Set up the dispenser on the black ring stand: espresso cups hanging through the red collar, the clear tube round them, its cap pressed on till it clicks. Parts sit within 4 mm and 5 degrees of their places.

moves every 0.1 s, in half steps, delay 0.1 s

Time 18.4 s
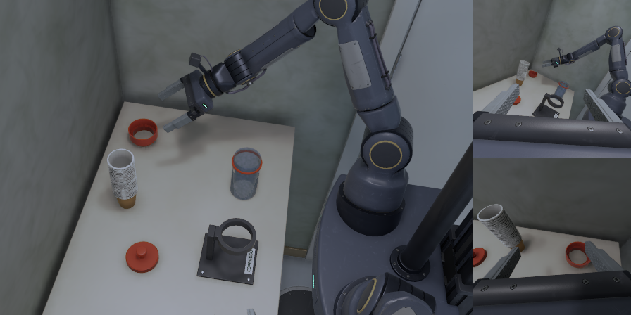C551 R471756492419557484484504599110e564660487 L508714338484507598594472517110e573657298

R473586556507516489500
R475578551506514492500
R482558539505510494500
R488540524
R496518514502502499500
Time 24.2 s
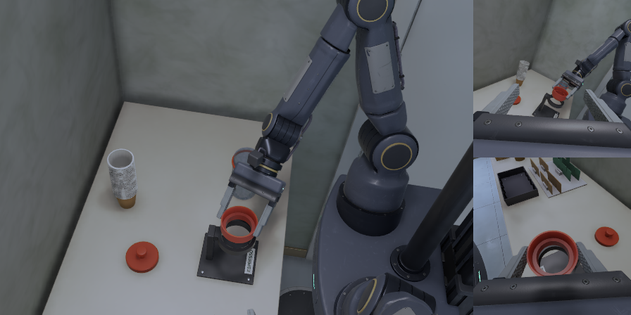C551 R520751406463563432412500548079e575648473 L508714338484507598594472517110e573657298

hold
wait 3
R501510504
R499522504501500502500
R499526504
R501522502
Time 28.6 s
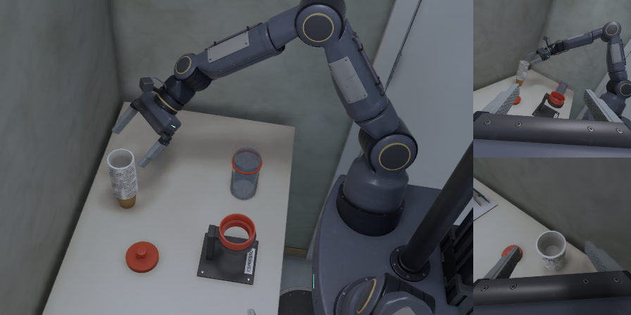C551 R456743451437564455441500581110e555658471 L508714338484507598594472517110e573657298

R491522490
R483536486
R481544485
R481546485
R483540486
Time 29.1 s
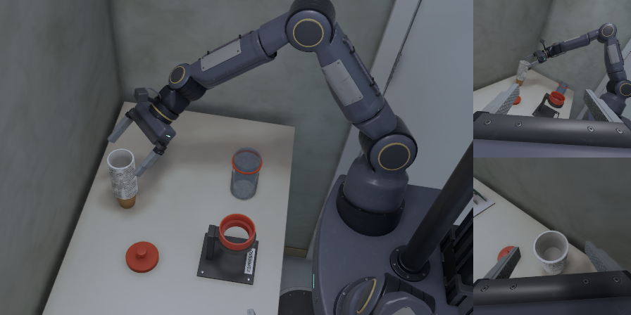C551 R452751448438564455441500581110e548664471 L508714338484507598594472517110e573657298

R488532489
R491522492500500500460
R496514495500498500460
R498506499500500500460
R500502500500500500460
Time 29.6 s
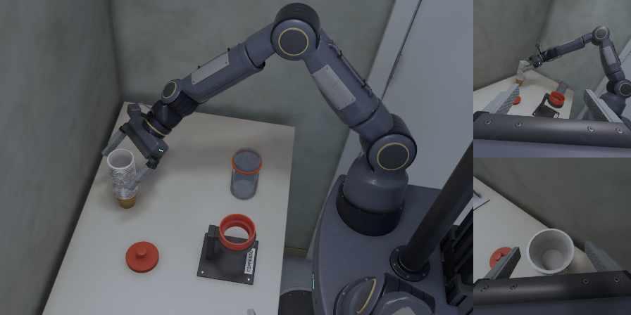C551 R449758445438564454441500581096e544669471 L508714338484507598594472517110e573657299

R502500499500500500470
hold
hold
hold
hold
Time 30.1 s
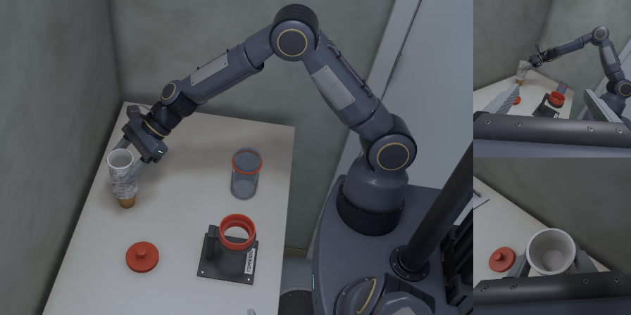C551 R449758445438564455441500581061e544669471 L508714338484507598594472517110e573657299

hold
R506482498498498501497
R512464497498498501497
R526444488500494500500
R541432477500492500500
R557428468500490500500
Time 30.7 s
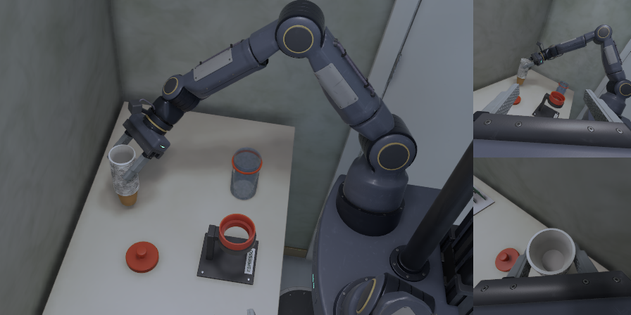C551 R452750443439564452439500579061e550662469 L508714338484507598594472517110e573657299

R570430461500486500500
R575434459500484500500
R579438456500484500500
R583444455500484500500
R586446452500482500500
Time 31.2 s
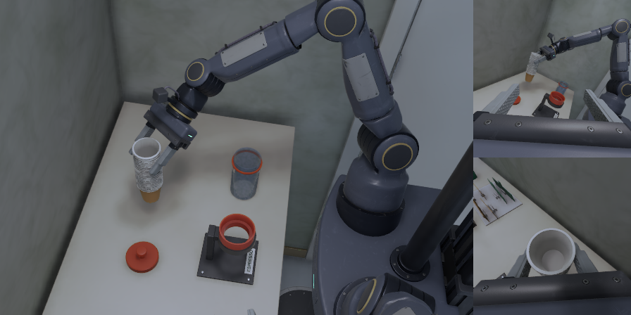C551 R471733432445564445429500571061e569649468 L508714338484507598594472517110e573657298

R586450452500482500500
R588454451500482500500
R588460453500482500500
R590464451500482500500
R593472449500484500500
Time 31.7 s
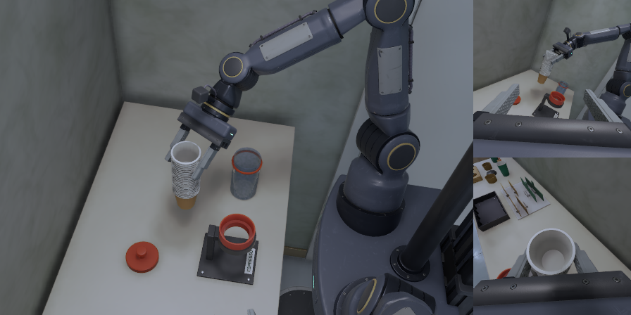C551 R493721420455564438419500559061e588644470 L508714338484507598594472517110e573658298

R593478449500486500500
R588488453498488499500
R577494458498490499500
R559500468500492500500
R541502477
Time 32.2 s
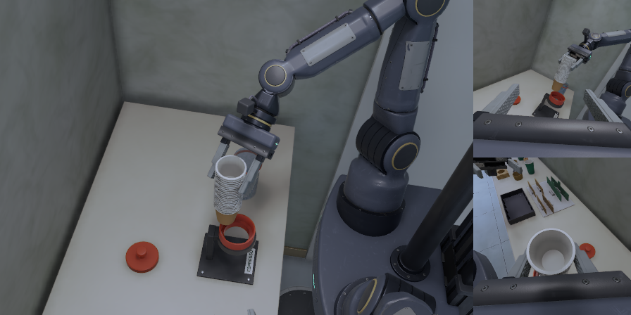C551 R516717407462563433413500549061e602644474 L508714338484507598594472517110e573658298

R521502492
R508498498
R502498501
hold
R502502501
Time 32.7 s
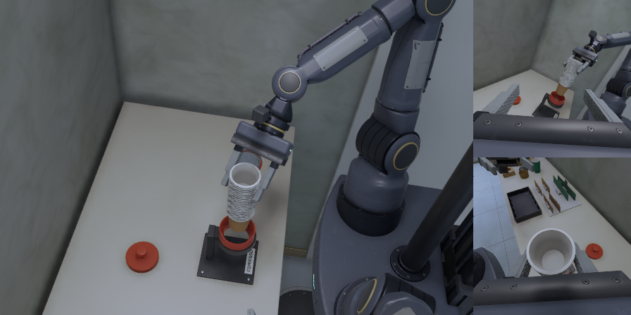C551 R519718405463564432412500548061e604644474 L508714338484507598594472517110e573658298

R502516501
R502534499
R500554500499500498500
R500566500
R501572502
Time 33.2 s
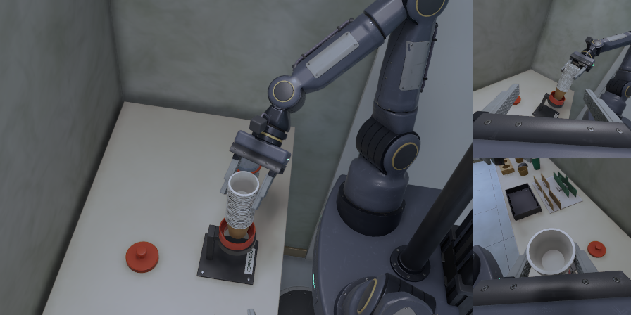C551 R519728405463564432412501548061e596643472 L508714338484507598594472517110e573658298

R502564501
R502546501
R503534503
R502526501
R504522501500500500540
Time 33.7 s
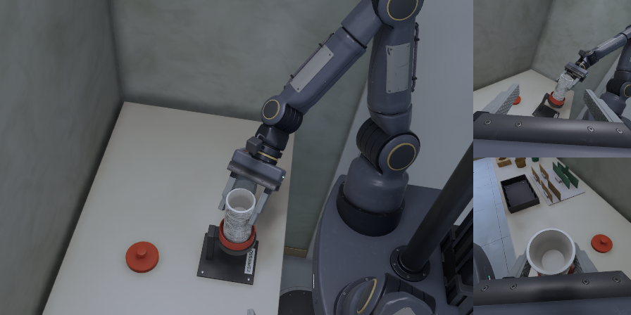C551 R519741405463564432412501548061e585644470 L508714338484507598594472517110e573658298

R502512501500500500540
R502504501500500500540
R501500502500500500540
R502498501500500500527
hold
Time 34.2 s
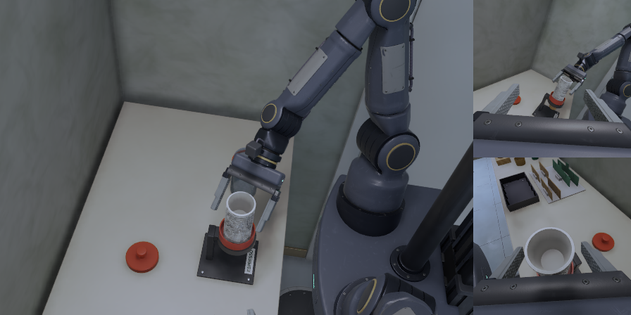C551 R519742405463564432412501548110e584645470 L508714338484507598594472517110e573658298

hold
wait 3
R507500517
R511504538500504500500
R515506564502510499500
R519508584502514499500
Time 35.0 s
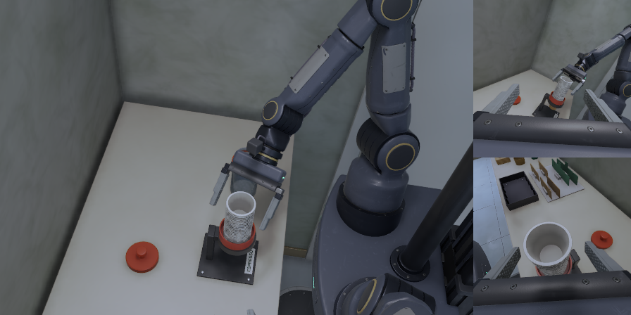C551 R520743410462564433413501550110e588645472 L508714338484507598594472517110e573658298

R521510598502518499500
R523514606503522497500
R524514610503524497500
R524516610504526499500
R526520609504526499500
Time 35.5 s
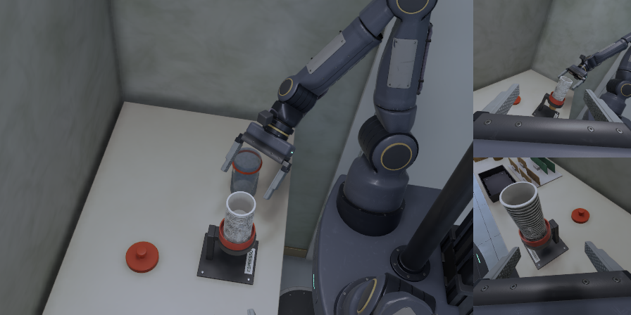C551 R525746437451566443424501565110e601644476 L508714338484507598594472517110e573658298

R527522607503524497500
R527524598503520497500
R527524586502516499500
R523522562502510499500
R515516544
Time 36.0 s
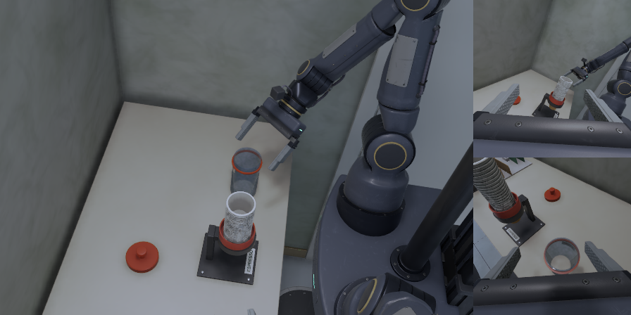C551 R532752462442567454437500578110e602645478 L508714338484507598594472517110e573658298

R509508522502502499500
hold
hold
hold
hold
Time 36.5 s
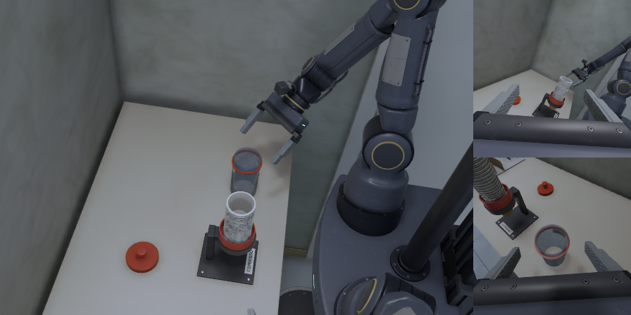C551 R533754466442568455439500579110e601645478 L508714338484507598594472517110e573658298

hold
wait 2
R496514495
R491530490e442506509
R483548484
R478558482
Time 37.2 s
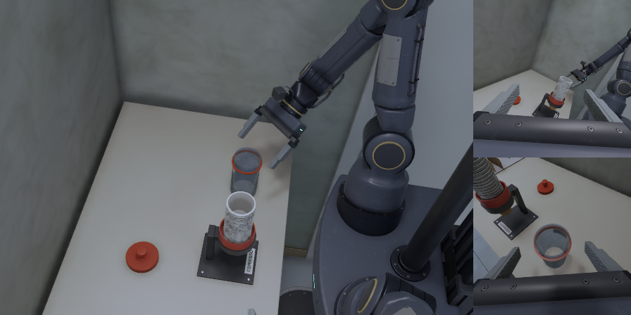C551 R531759463442568455438500579110e591647480 L508714338484507598594472517110e573657298

R478562482499500498500
R481556485
R486544487
R491530492501502502460
R494518495501502502460
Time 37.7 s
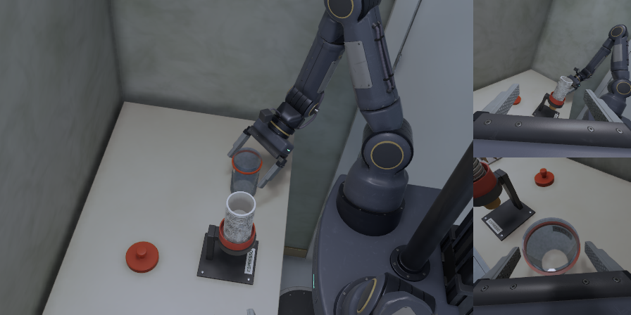C551 R526773460442568455439500579110e570655484 L508714338484507598594472517110e573657298

R498508499500500500460
hold
R502500499500500500463
hold
R502498499
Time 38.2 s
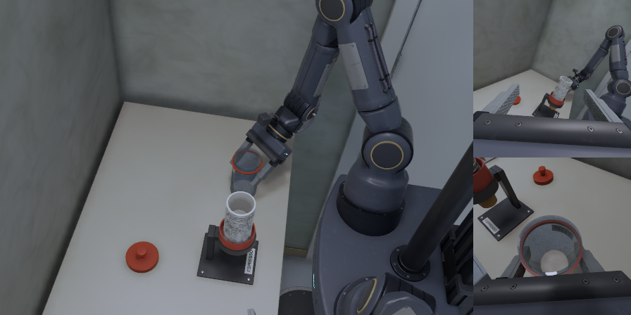C551 R525774459442568455439500579069e568656484 L508714338484507598594472517110e573657298

hold
hold
R502500499498500501497
hold
R502498501
hold
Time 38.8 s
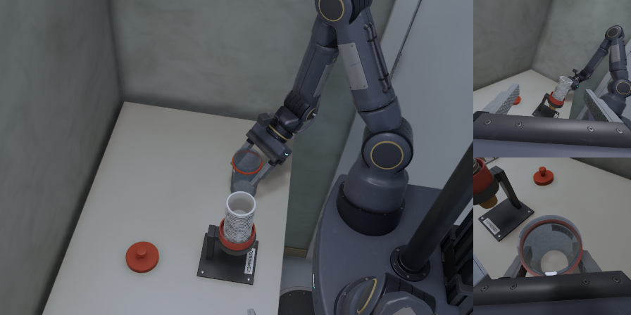C551 R525774459442568455439501579069e568656485 L508714338484507598594472517110e573657298

hold
R502482499500498500500
R501462498
R502436493500494500500
R502418487500492500500
R501404481500490500500
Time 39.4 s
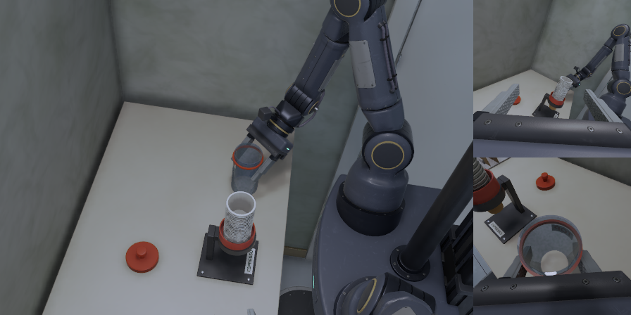C551 R525764458444568453436501577068e584648480 L508714338484507598594472517110e573657298

R501398475500488500500
R501394468500486500500
R501396462500484500500
R500402456500484500500
R498404452500484500500
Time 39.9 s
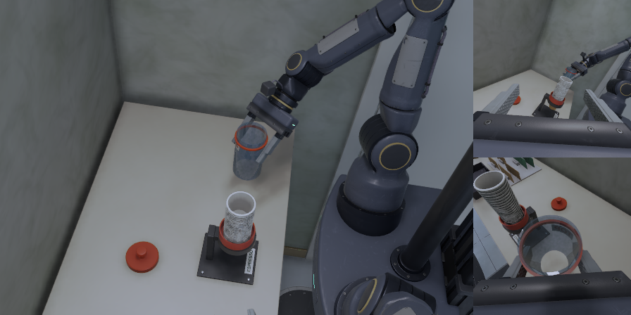C551 R525738450450568447427500569068e614645477 L508714338484507598594472517110e573658298

R498406444498484501500
R498410438498484501500
R496416430500484500500
R492424423500484500500
R489438414498486501500
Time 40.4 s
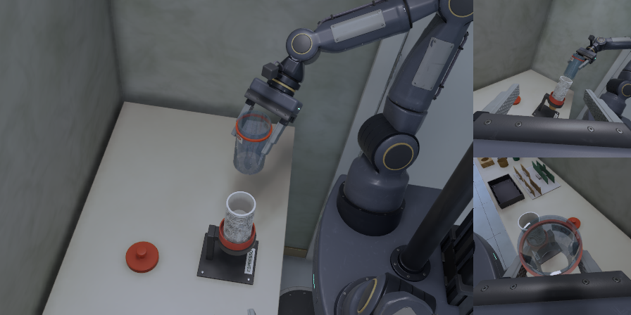C551 R524715434458569441418499557068e621647478 L508714338484507598594472517110e573657298

R489454405498488501500
R489474407498490501500
R489490414498490501500
R491502436
R493504456500496500500
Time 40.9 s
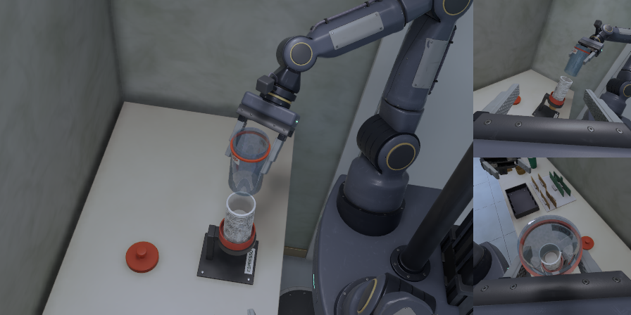C551 R520707410464568436413500549068e610645477 L508714338484507598594472517110e573657298

R498504480
hold
R503498503498500501500
R503498503
hold
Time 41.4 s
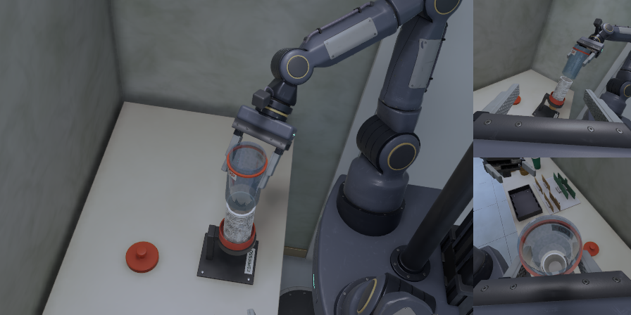C551 R520708406465568436412500548068e608644476 L508714338484507598594472517110e573657298

hold
hold
hold
R503498503
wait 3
R502512499
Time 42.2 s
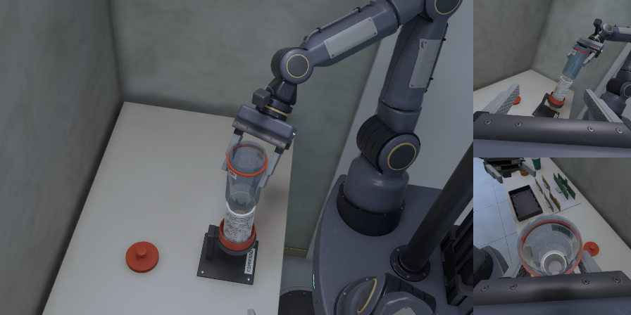C551 R520708407465568436412500548068e608644476 L508714338484507598594472517110e573657298

R501526498
R501532498
R502528499
R504530501
R502536501
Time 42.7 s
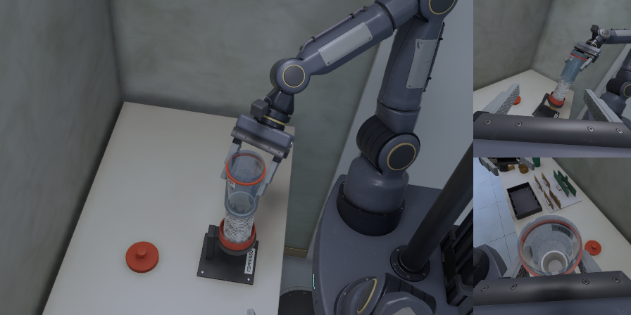C551 R520715406465568436412500548068e605644476 L508714338484507598594472517110e573657298

R502552501
R502564501
R503570503
R501568504
R502560501
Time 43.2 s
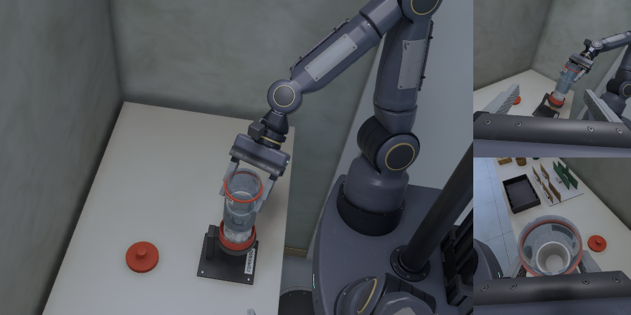C551 R519731406465568436412500548068e594644474 L508714338484507598594472517110e573657298

R502550501
R502538501
R502532501
R502526501
R502524501498500501540
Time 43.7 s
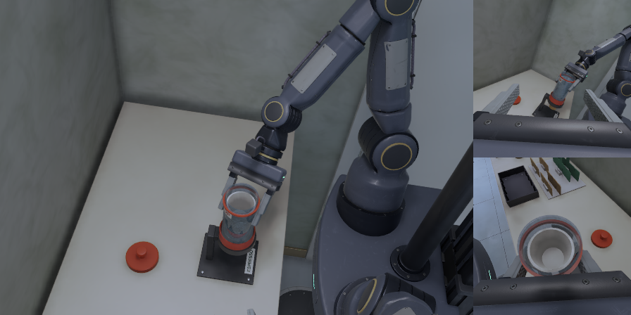C551 R519742406465568436412500548068e585646475 L508714338484507598594472517110e573657298

R504514501498500501540
R503506503500500500540
R502502501502500499540
R502502501500500500540
R502498501500500500527
